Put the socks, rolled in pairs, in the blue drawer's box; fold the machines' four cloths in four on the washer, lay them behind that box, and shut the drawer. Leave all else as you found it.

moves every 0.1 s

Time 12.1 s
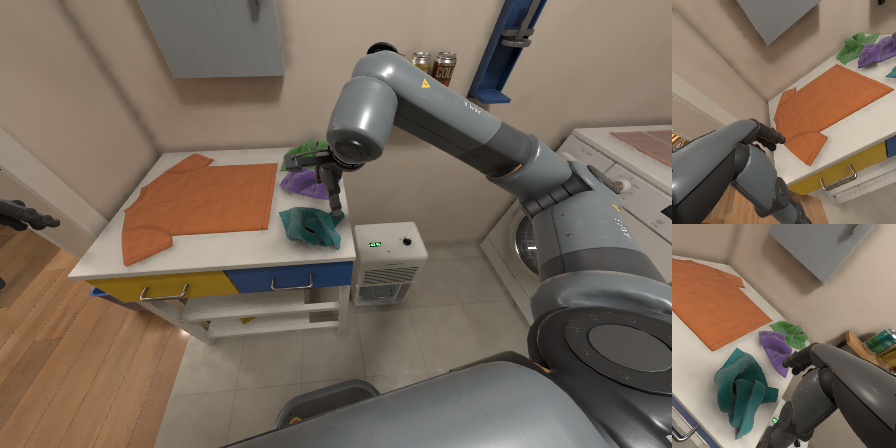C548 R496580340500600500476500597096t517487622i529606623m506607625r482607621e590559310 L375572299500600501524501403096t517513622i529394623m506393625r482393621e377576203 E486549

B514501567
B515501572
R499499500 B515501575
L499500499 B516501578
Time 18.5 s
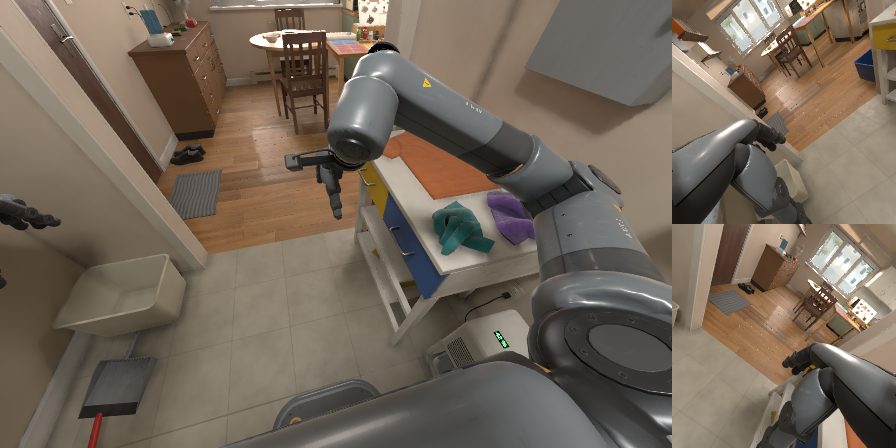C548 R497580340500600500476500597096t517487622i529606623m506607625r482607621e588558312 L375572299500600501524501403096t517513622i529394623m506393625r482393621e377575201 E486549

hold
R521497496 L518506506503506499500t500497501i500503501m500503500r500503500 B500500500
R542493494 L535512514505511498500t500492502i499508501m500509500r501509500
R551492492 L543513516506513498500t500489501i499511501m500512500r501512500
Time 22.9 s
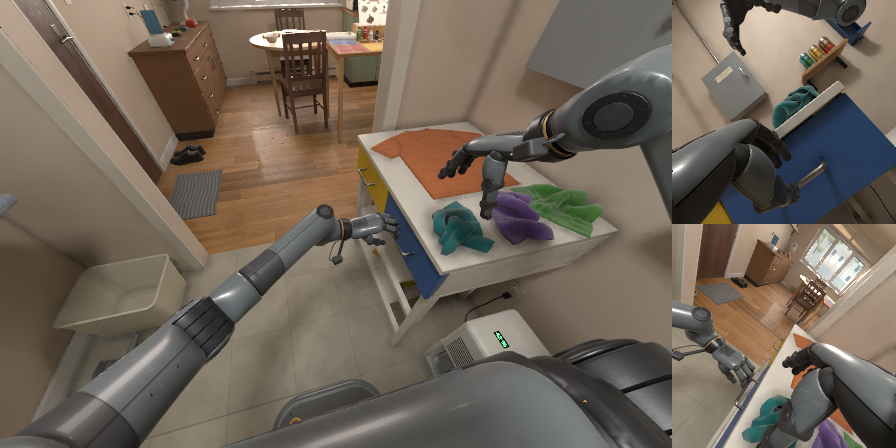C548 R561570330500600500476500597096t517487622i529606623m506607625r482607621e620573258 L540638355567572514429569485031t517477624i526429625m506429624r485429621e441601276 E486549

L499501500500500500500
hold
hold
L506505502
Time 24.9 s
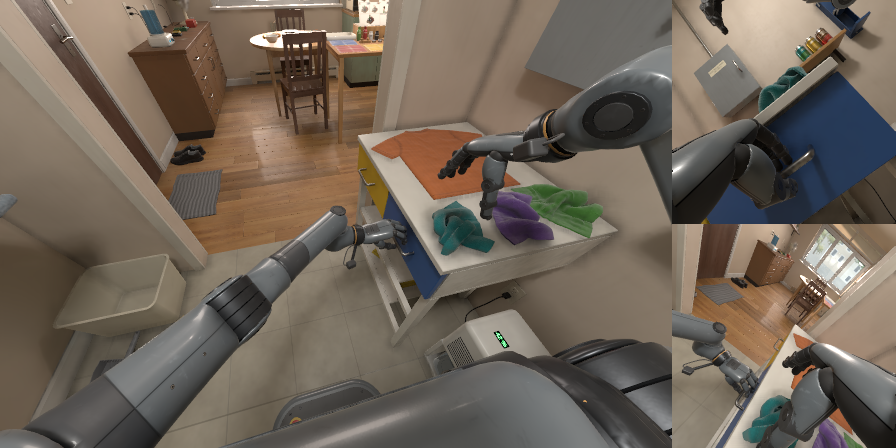C548 R562570330500600500476500597096t517487622i529606623m506607625r482607621e620573259 L550647357567572514429569485018t517470624i525437625m506436624r486436621e458591282 E486549

Lt500496500i500505500m500504500r500505500
Lt500496500i500505500m500504500r500505500
Lt500496500i500505500m500504500r500505500
Lt500496500i499505500m500504500r500506500
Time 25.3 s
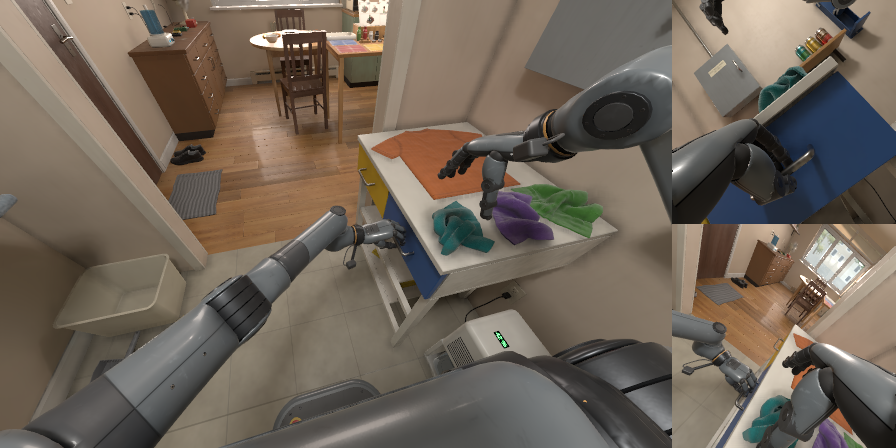C548 R562570330500600500476500597096t517487622i529606623m506607625r482607621e620573259 L549647357567572514429569485009t517467624i524443625m506440624r486442621e458591282 E486549

Lt500501500i499506500m500504500r500506500
Li499506500m500504501r500505500
Li500501499m500504500r500500499
Lm500505500
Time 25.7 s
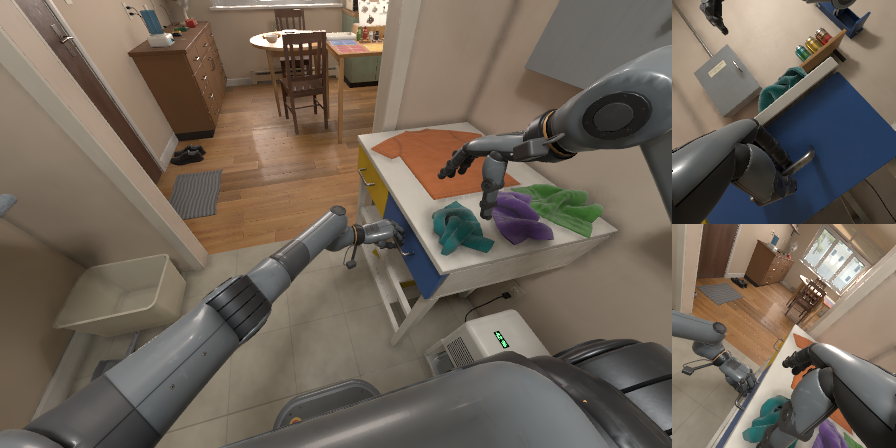C548 R562570330500600500476500597096t517487622i529606623m506607625r482607621e620573259 L550647357567572514429569485007t517469624i524446625m506445625r487445621e458591282 E486549

Lt501491498i499507498m500501499r500503499
Lt502479493i499515495m500504497r500503499
Lt504468486i498521491m500507495r500504498
Lt504467484i498522489m500509495r500506497
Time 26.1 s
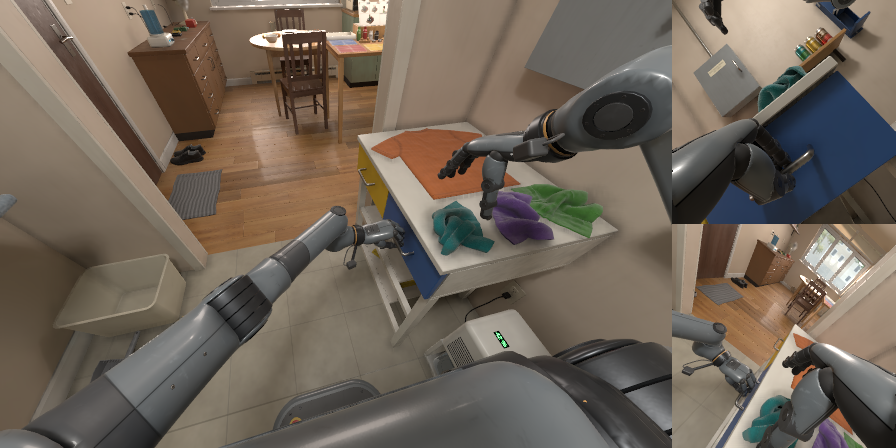C548 R562570330500600500476500597096t517487622i529606623m506607625r482607621e620573258 L550647357567573514429569485001t516464623i524447625m506446623r487446621e458591282 E486549

Li498522490
Lt505469485r500504498
Li498522489r500505498
Li498523489
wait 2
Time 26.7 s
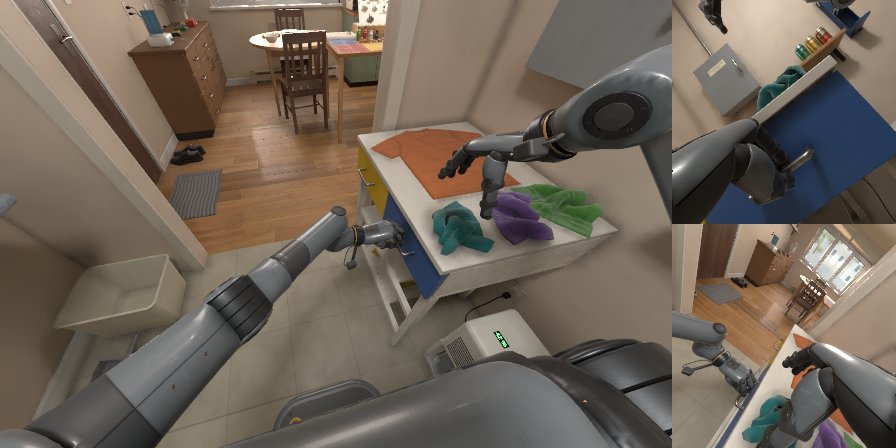C548 R561570330500600500476500597096t517487622i529606623m506607625r482607621e620573258 L550648357567573514429569485000t516464623i524448625m506447623r487446621e458591282 E486549

L495497500
L492497499
L489498499e483505500
L488498498e482503501
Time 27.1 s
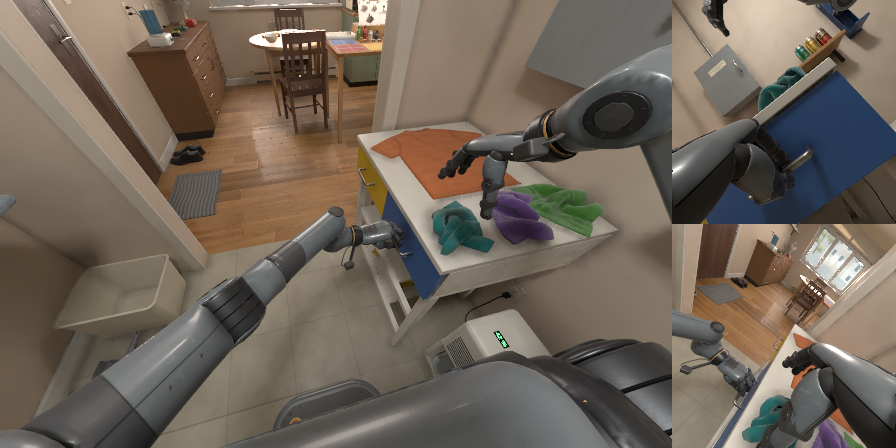C548 R561570330500600500476500597096t517487622i529606623m506607625r482607621e620573258 L548648357567573514429569485000t516463623i524447625m506447624r487446621e455592281 E486549

L488498498e483505499
L487498498e483508496
L480497497e475510494
L472497495t506470486i498524488m500507497e467511493
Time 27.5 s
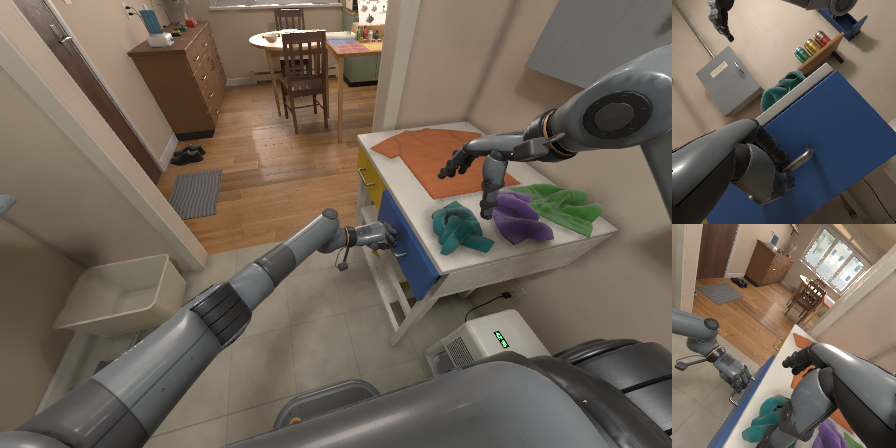C548 R561570330500600500476500597096t517487622i529606623m506607625r482607621e620573258 L542648355567573514429569485000t516463623i524447626m506447624r487446621e448595280 E486549

L468498494e464510493
L468498494e466508492
L468498494e468506492
L468498494e470504491
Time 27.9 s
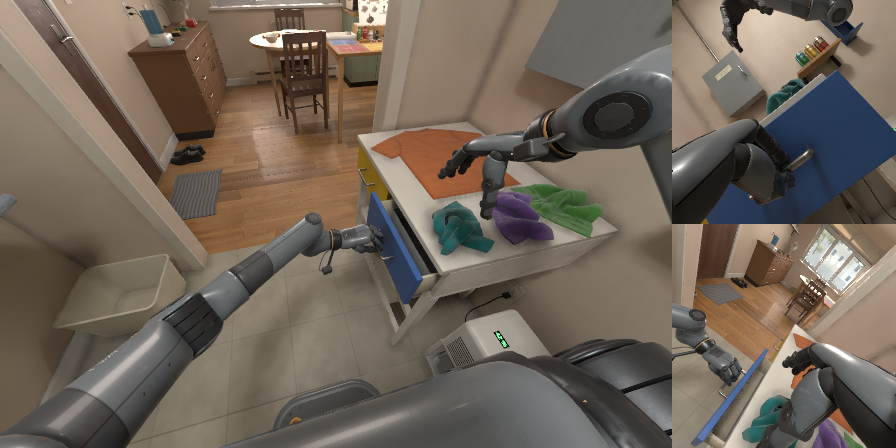C548 R561570330500600500476500597096t517487622i529606623m506607625r482607621e620573258 L531648353567572514429569485000t517463623i524447625m506447624r487446621e435599277 E486549

L468498495e471503491
L468498495e473502491
L467498495
L467498495
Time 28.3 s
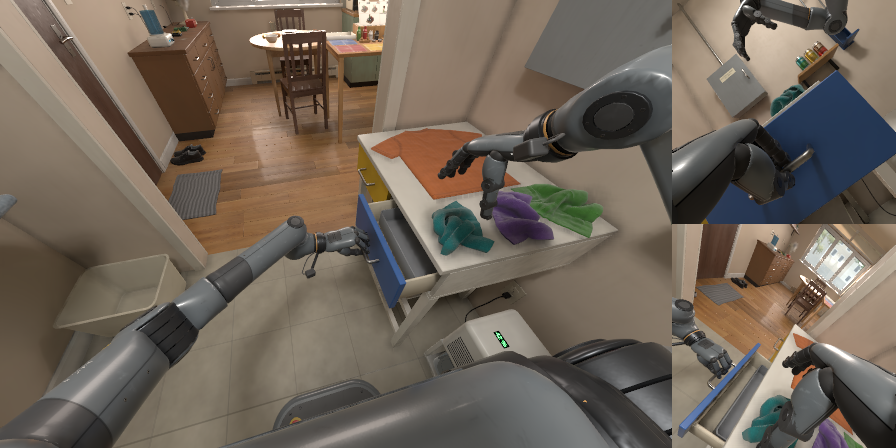C548 R561570330500600500476500597096t517487622i529606623m506607625r482607621e620573258 L520648350567572514429569485000t517463623i524447625m506447624r487446621e425600274 E486549

L467498496
L467498496
L467498496
L467497496e478497490
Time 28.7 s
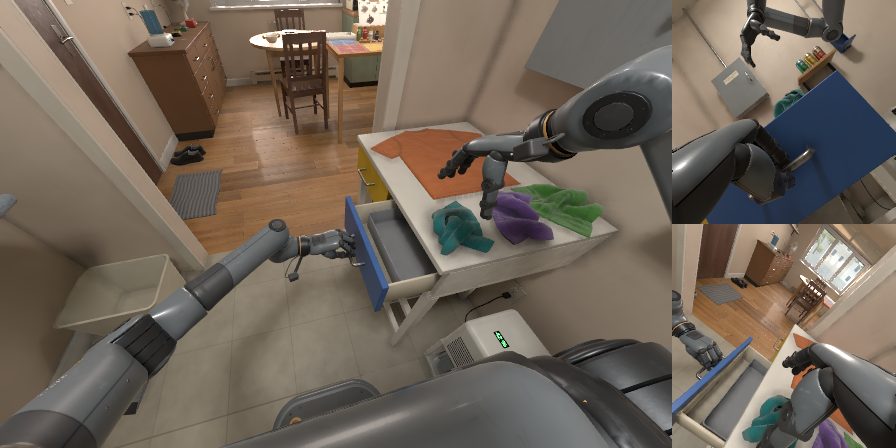C548 R561570330500600500476500597096t517487622i529606623m506607625r482607621e620573259 L508648348568572514429569485000t517463623i524447625m506447624r487446621e417601269 E486549

L467497496e478496491
L467498496e480497490
L467497497e481497489
L467497497t504471486i498525487m500506497e483497489
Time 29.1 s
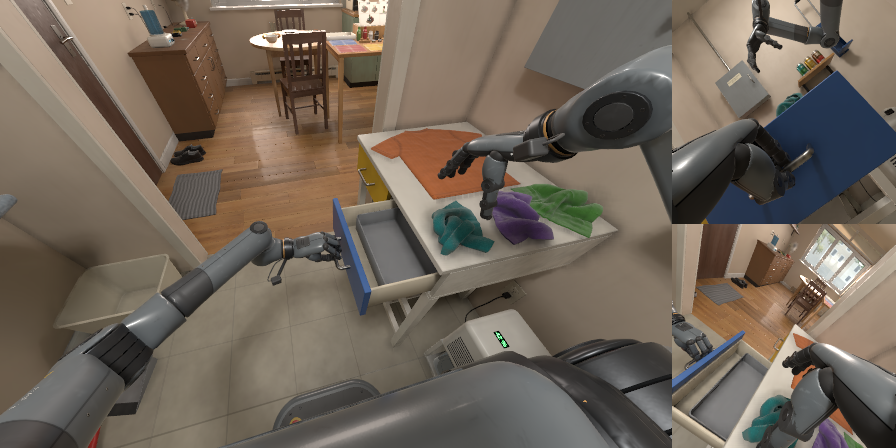C548 R561570330500600500476500597096t517487622i529606623m506607625r482607621e620573259 L499648345568572514429569485000t517463623i524447625m506447624r487446621e410600265 E486549

L473497498e486497491
L478497500e489497494
L482497501e491497495
L483497501e492497495
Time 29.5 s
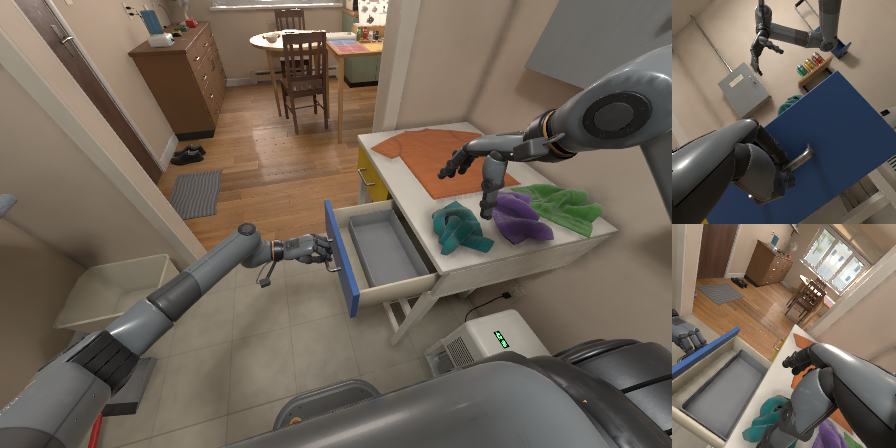C548 R561570330500600500476500597096t517487622i529606623m506607625r482607621e620573259 L491648344568572514429569485000t517463623i524447625m506447624r487446621e406600262 E486549

L486497502
hold
hold
hold
L486497502
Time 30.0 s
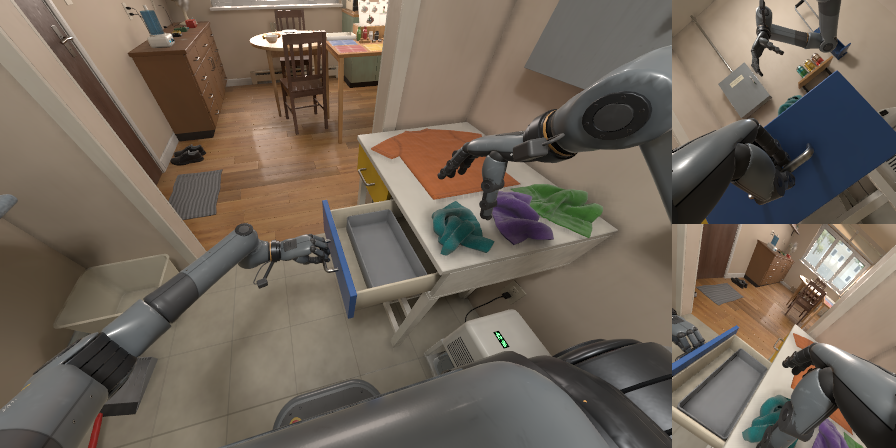C548 R561570330500600500476500597096t517487622i529606623m506607625r482607621e620573259 L490648343568572513429569485000t517463623i524447625m506447624r487446621e405600262 E486549

L480497500
L476497498
L476497498
L477497498
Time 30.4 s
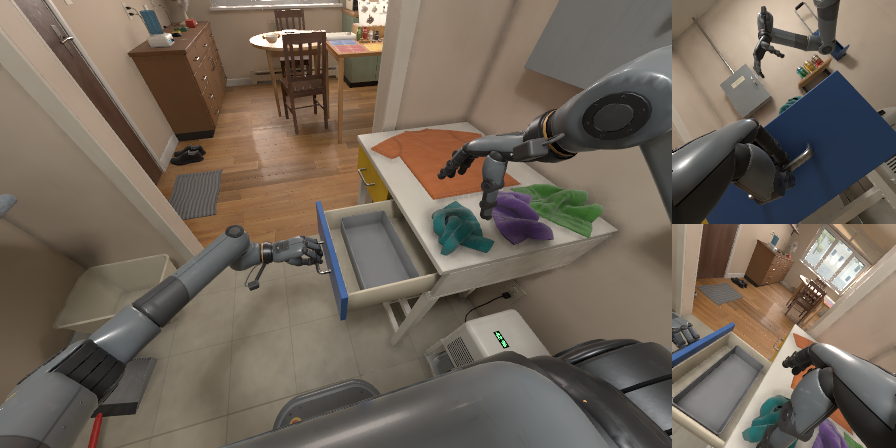C548 R561570330500600500476500597096t517487622i529606623m506607625r482607621e620573259 L483648342568572514429569485000t517463622i524447625m506447624r487446621e402600259 E486549

L478498498
L478498497e489495493
L477498497e489494493
L477498497t504472487i498526486m500505497r500506497e490495493
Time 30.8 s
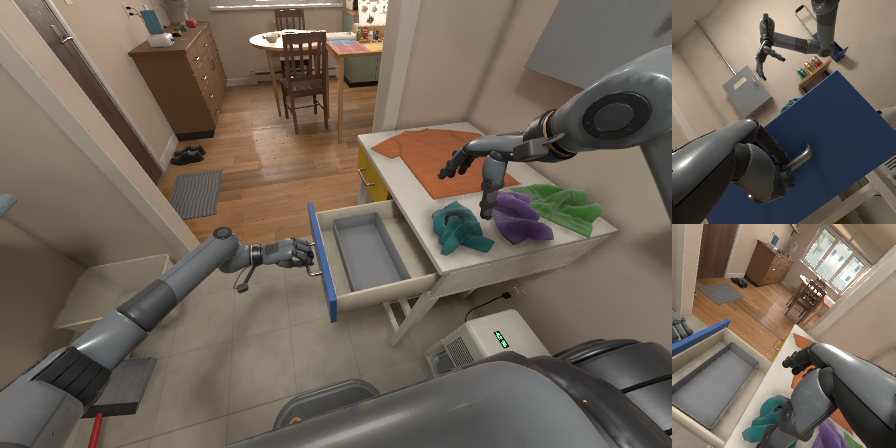C548 R561570330500600500476500597096t517487622i529606623m506607625r482607621e620573258 L476648340567572514429569485000t517463622i524447625m506447624r487446621e399599256 E486549

L478498496
L478498496
L478498496
L478498495
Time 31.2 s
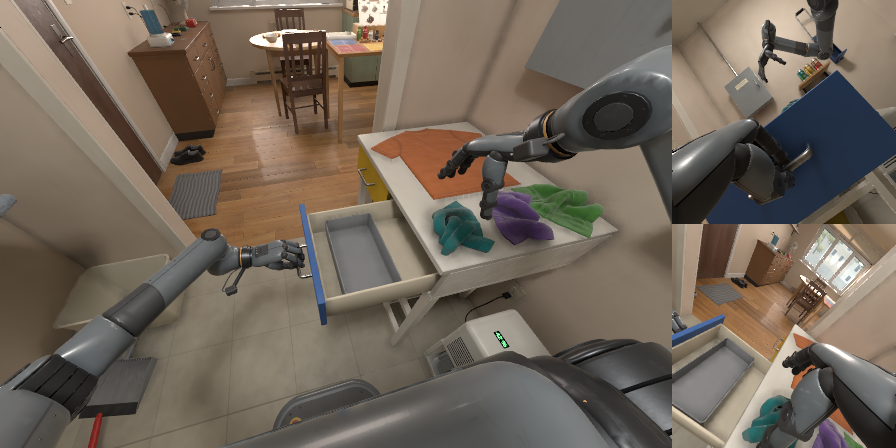C548 R561570330500600500476500597096t517487622i529606623m506607625r482607621e620573258 L470648338568572514429569485000t517463622i524447625m506447624r487446621e396598253 E486549

L479498495
L485498497
hold
hold
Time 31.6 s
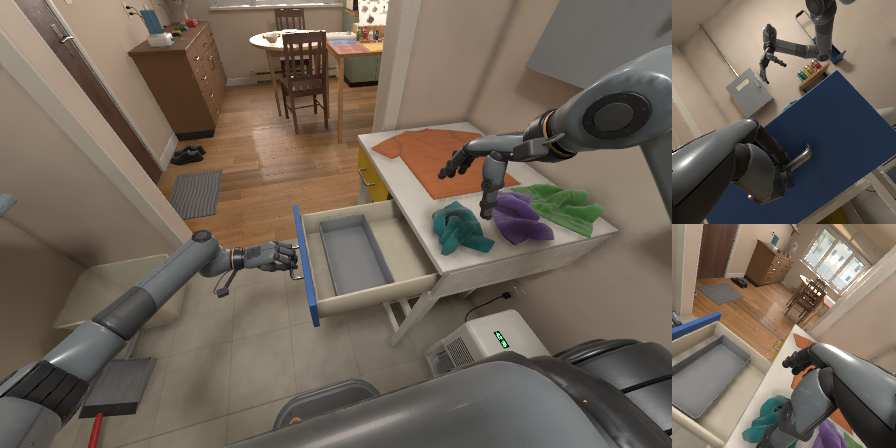C548 R561570330500600500476500597096t517487622i529606623m506607625r482607621e620573258 L465648337567572514429569485000t516463622i524448625m506447624r487446620e395598251 E486549

hold
L490498498
L486498497
L484498497
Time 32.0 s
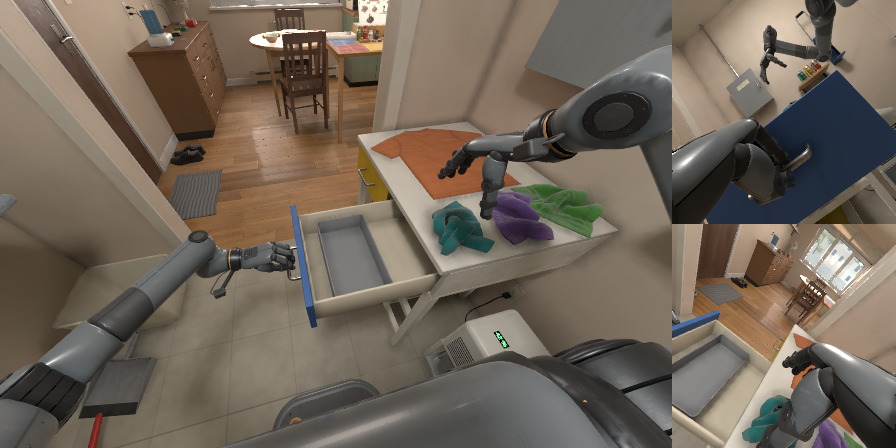C548 R561570330500600500476500597096t517487622i529606623m506607625r482607621e620573258 L463648337567573514429569485000t516463622i524447625m506447624r487446620e394597251 E486549

L485498497
L485498497
L485498497e493494497
L484498497
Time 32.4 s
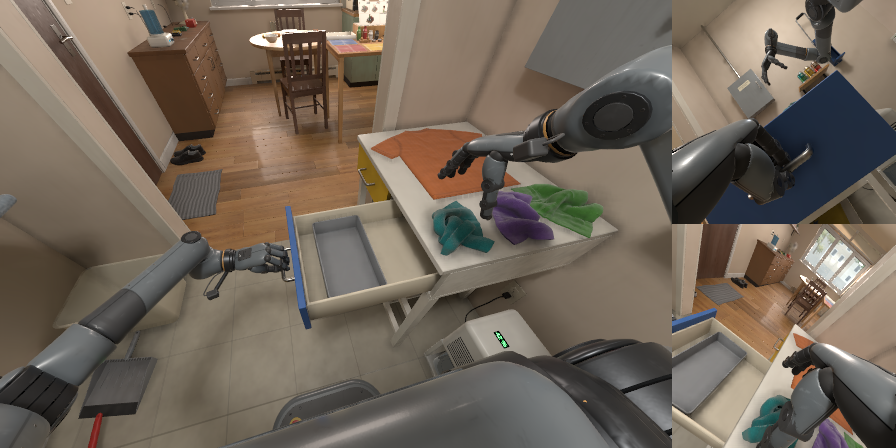C548 R561570330500600500476500597096t517487622i529606623m506607625r482607621e620573258 L459648336567573514429569485000t516463622i524447625m506447624r487446620e392596250 E486549

L485498497
L489498498
hold
Lt505472488i498527486m500504498
hold
L493498499
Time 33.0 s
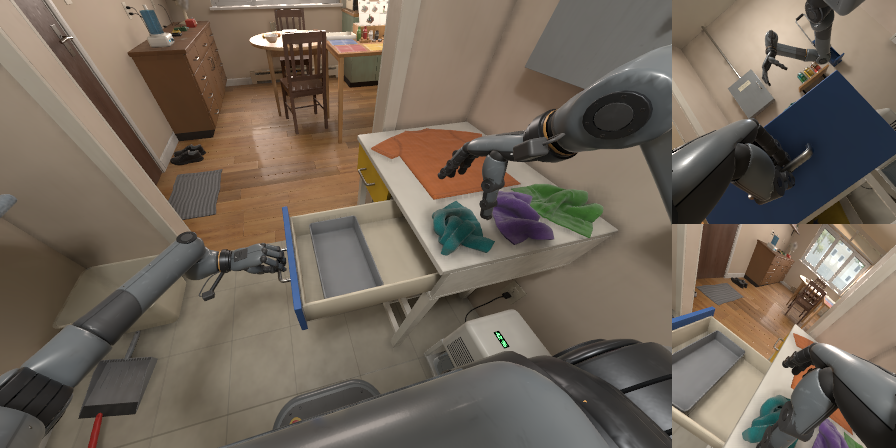C548 R561570330500600500476500597096t517487622i529606623m506607625r482607621e620573258 L457648335567572514429569485000t517463623i524447625m506447624r487446620e392596249 E486549

L491498499
L488498498
L486498497
L485498497
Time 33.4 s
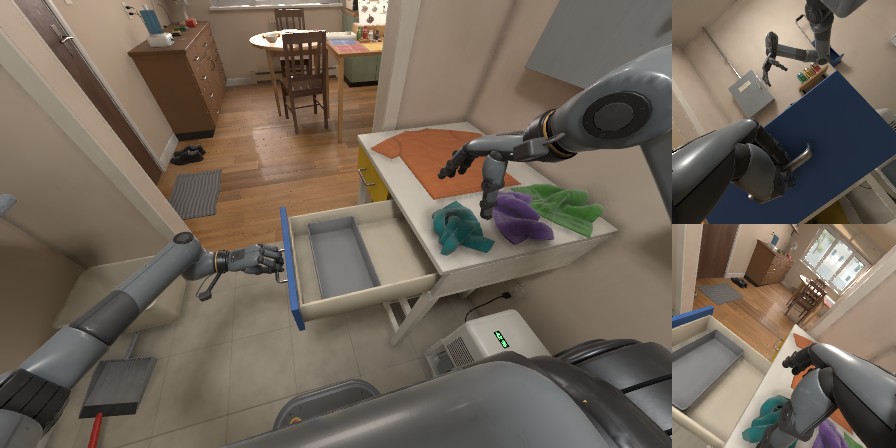C548 R561570330500600500476500597096t517487622i529606623m506607625r482607621e620573258 L455648335567572514429569485000t517463623i524447625m506447624r487446621e391596248 E486549

L485498497
L486498497
L486498498
L486498498
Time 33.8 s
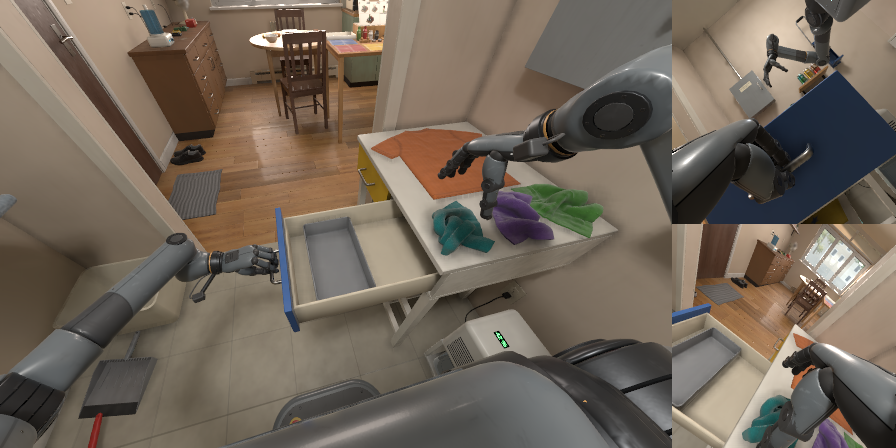C548 R561570330500600500476500597096t517487622i529606623m506607625r482607621e620573258 L451648334568572514429569485000t517463623i524447625m506447624r487446621e390595247 E486549

L489498498
hold
hold
L492498499
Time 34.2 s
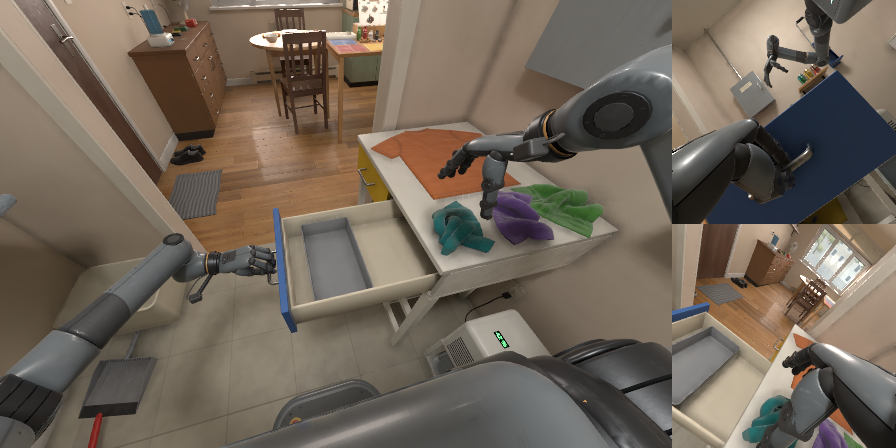C548 R561570330500600500476500597096t517487622i529606623m506607625r482607621e620573258 L450648333568572514429569485000t517463623i524447625m506447624r487446621e390595247 E486549

L489498498
L487498498
L487498498
L488498498
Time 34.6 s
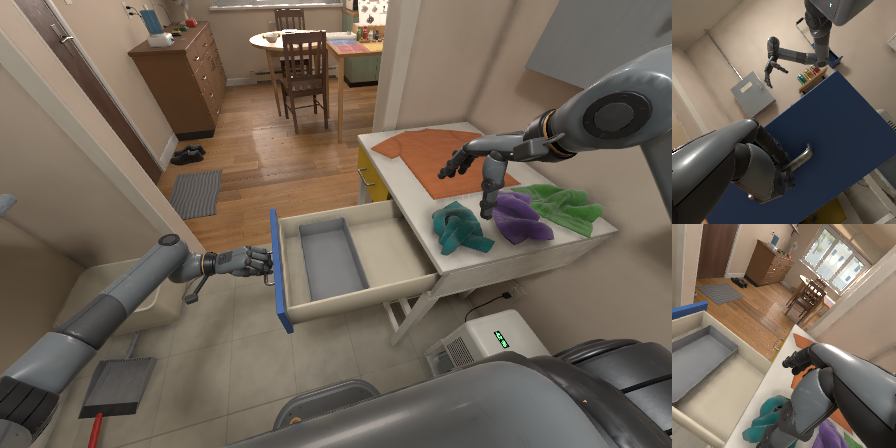C548 R561570330500600500476500597096t517487622i529606623m506607625r482607621e620573258 L447648333568572514429569485000t517463623i524447625m506447624r487446621e390595246 E486549

L488498498
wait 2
Lt505473488i498528485m500503499
hold
L494498500
L493498499
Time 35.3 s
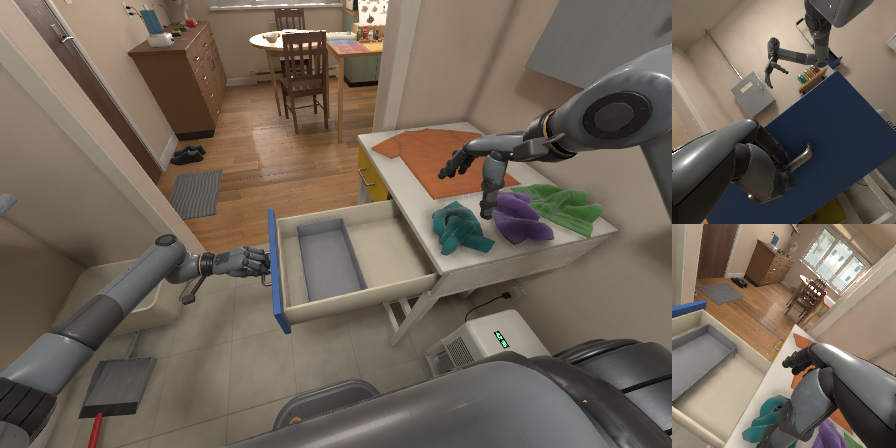C548 R561570330500600500476500597096t517487622i529606623m506607625r482607621e620573258 L445648332568572514429569485000t517463623i524447625m506447624r487446621e389595246 E486549

L491498499
L490498499
L490498499
L490498499
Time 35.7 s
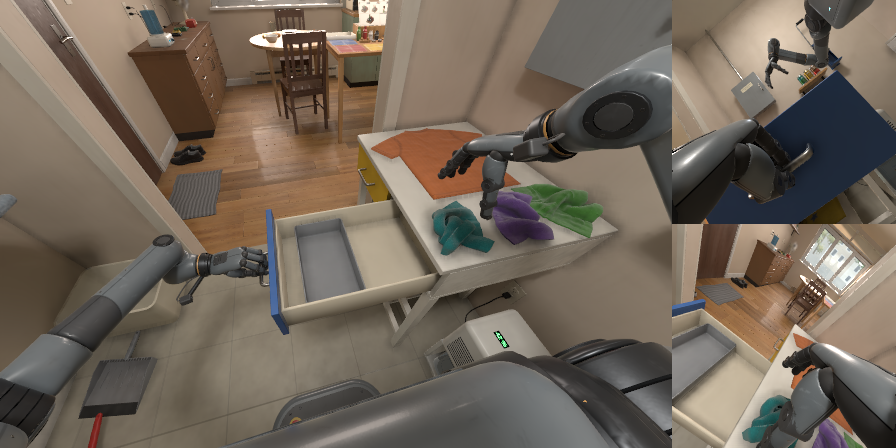C548 R561570330500600500476500597096t517487622i529606623m506607625r482607621e620573259 L444648332567573514429569485000t517463623i524447625m506447624r487446621e389594246 E486549

L490498499
L490498499e496495499
L490498499
hold
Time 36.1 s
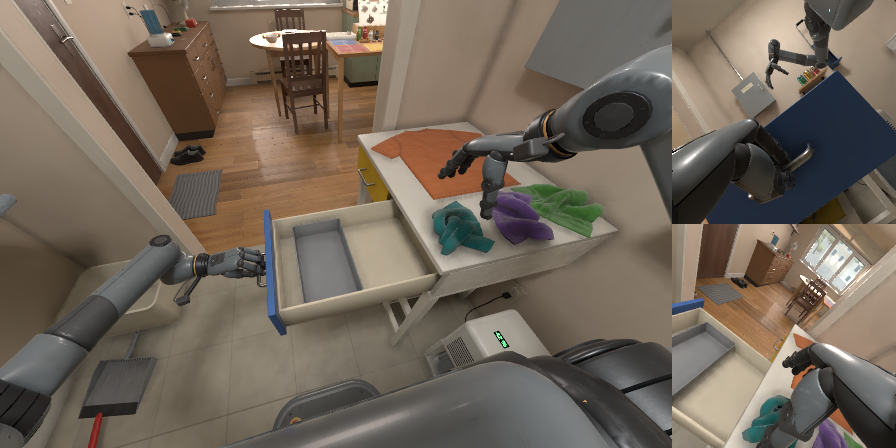C548 R561570330500600500476500597096t517487622i529606623m506607625r482607621e620573258 L442648332568572514429569485000t517463623i524447625m506447624r487446621e388594246 E486549

L493498499
hold
hold
L492498499
L491498499
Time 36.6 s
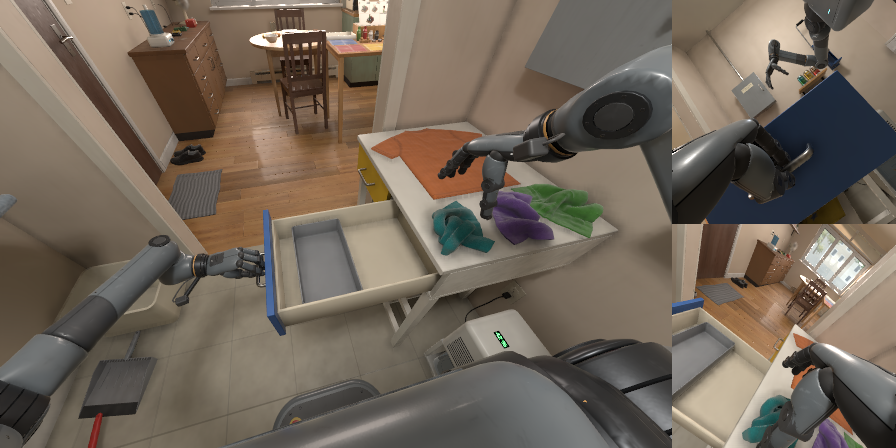C548 R561570330500600500476500597096t517487622i529606623m506607625r482607621e620573258 L442648332568572514429569485000t517463623i524447625m506447624r487446621e388594245 E486549

L490498499
L489498499
L489498499
L490498499
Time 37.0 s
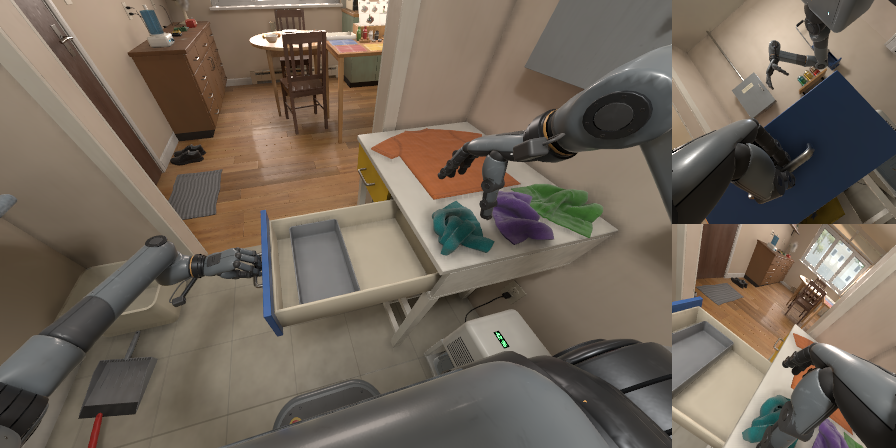C548 R561570330500600500476500597096t517487622i529606623m506607625r482607621e620573259 L440648331568572514429569485000t517463623i524447625m506447624r487446621e388593245 E486549

L490498499
L490498499
L491498499
hold
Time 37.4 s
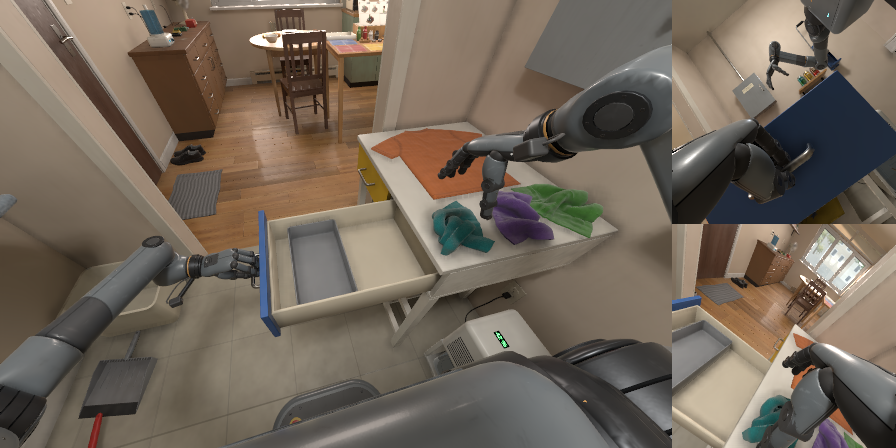C548 R561570330500600500476500597096t517487622i529606623m506607625r482607621e620573259 L438648331568572514429569485000t517463623i524447625m506447624r487446621e388593245 E486549

hold
Lt504473488i498529484
Lt502480492i498522489m500502499r500504498
L496498499t501493498i499508497m500501500r500501499
L497499499t500501500i500499500m500499500r500499500
L498499499t500501500i500499500m500499500r500499500
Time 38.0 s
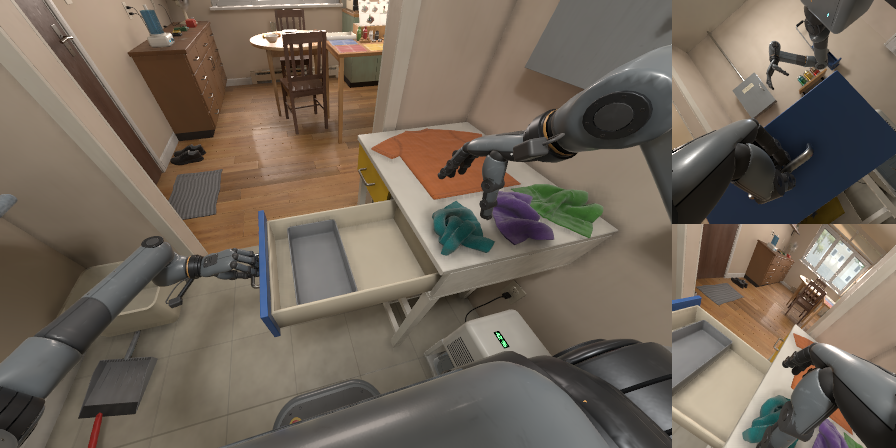C548 R562570330500600500476500597096t517487622i529606623m506607625r482607621e620573259 L438648331567573514429569485003t517464623i524445626m506445625r487444621e388593245 E486549

Lt500502500i500499500m500498500r500499500
Li500499499m500498499r500498500
Lt501505500i501494499m500493499r500495500
R500500499 L500499500t500511500i501486499m500487499r499487500
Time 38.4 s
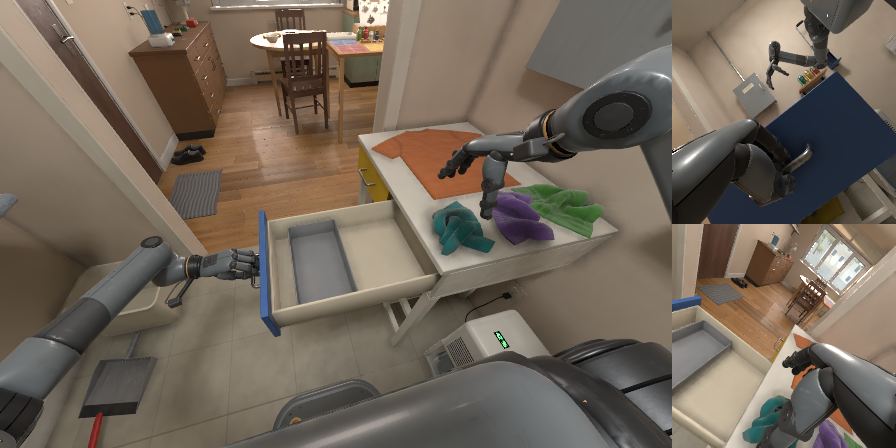C548 R562570330500600500476500597096t517487622i529606623m506607625r482607621e620573259 L438648331567573514429569485010t517468623i525441625m506440624r486440621e388593245 E486549

Lt500512500i502483498m500484499r499490499
L499498500t500508500i501489499m500490500r499491500
L498497500t500503500i500497500m500497500
L495494499m500501501
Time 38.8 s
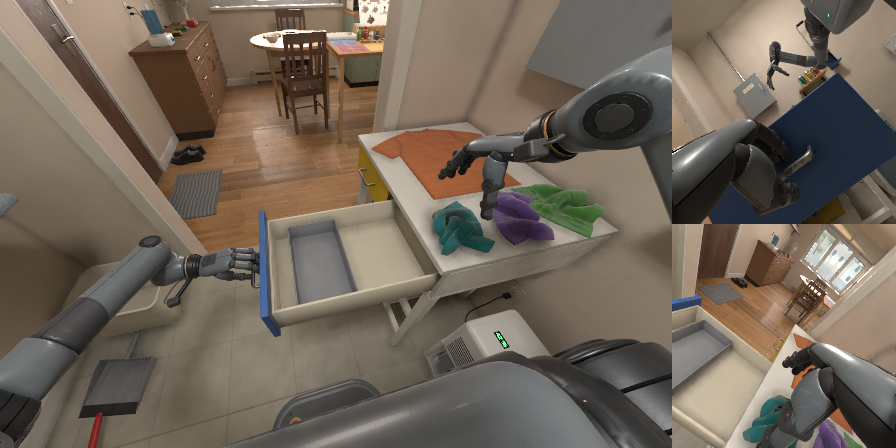C548 R562570330500600500476500597096t517487622i529606623m506607625r482607621e620573258 L438647331567573514429569485033t517477623i526427624m506428624r485430621e387593244 E486549

L492491498
L489489497i500501500
L488487497
L488486497e497498493
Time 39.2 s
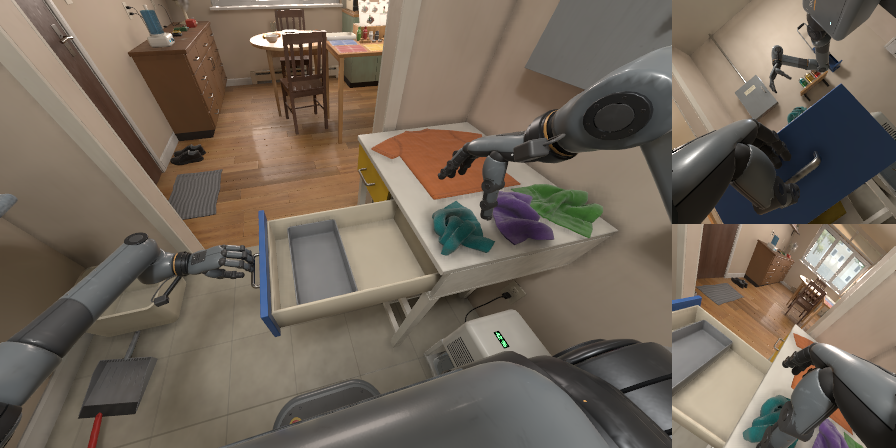C548 R562570330500600500476500597096t517487622i529606623m506607625r482607621e620573259 L433641329567573514429569485031t517477623i526429625m506429625r485429621e385590242 E486549

L488487497
L489487497499498500500
L490487496499497501500
L494491497e492490494
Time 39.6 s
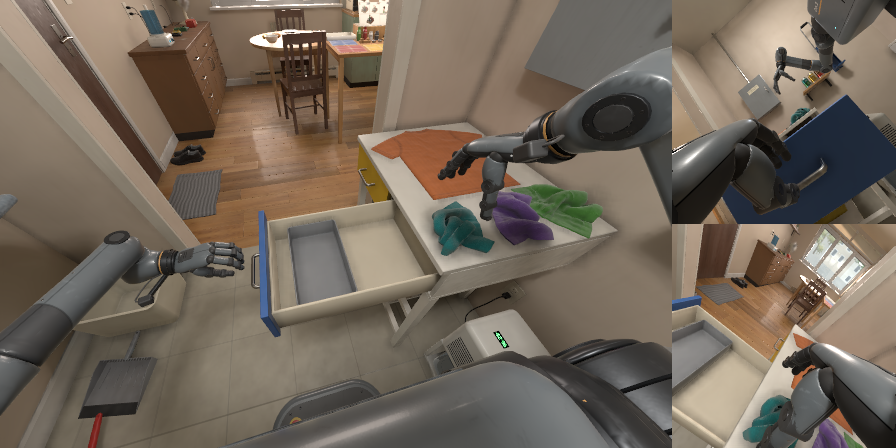C548 R562570330500600500476500597096t517487622i529606623m506607625r482607621e620574258 L428636328566573516429568483031t517477623i526429625m506429625r485429621e383589238 E486549

Le493488502
L500499500t500502500i500498500m500498500r500498500e494488504
L496494497499497502500t500508500i501493500m500492500r499492500e493489492
L493487493497492504500t500510500i501490500m500490500r499490500e490489478
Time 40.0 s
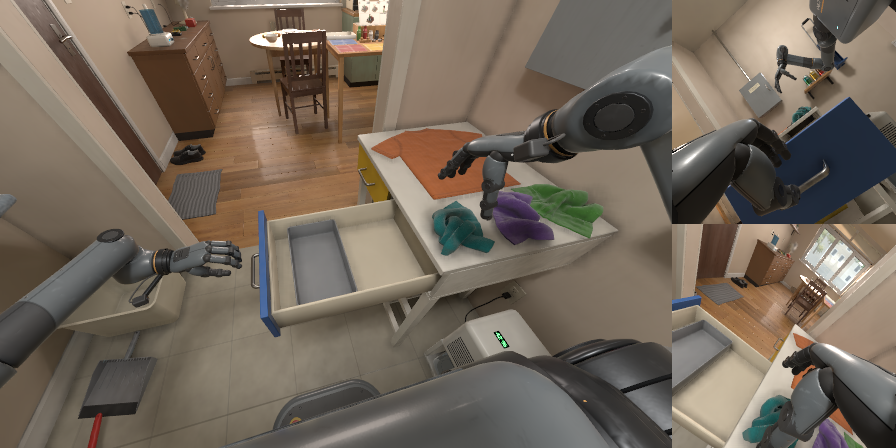C548 R562570330500600500476500597096t517487622i529606623m506607625r482607621e620574258 L427634327564575517428566479040t517481623i526425625m506425625r485424621e380584237 E486549

L492482489497489505500
L492481488497488506500
L492480489496488506500i500499500
R500500501 L493481489495487506500
